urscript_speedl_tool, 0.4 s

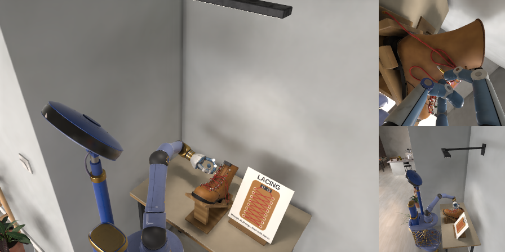R 159 1180 1239, 77 23 -60, 19 -97 -14, 19, tips 0 27 98, 11 7 132, -11 7 133. Base. Camera 2174, 1 57 82, 100 -2 0

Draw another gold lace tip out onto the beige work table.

speedl(in_tool([-0.001, 0.003, 0.039, 0.12, 0.25, 0.00]), a=5)
rq_move(221)
set_thumb([0.000, 0.000, 0.000])
set_index([0.000, 0.000, 0.000])
set_middle([0.000, 0.000, 0.000])
set_base([0.000, 0.000, 0.000])
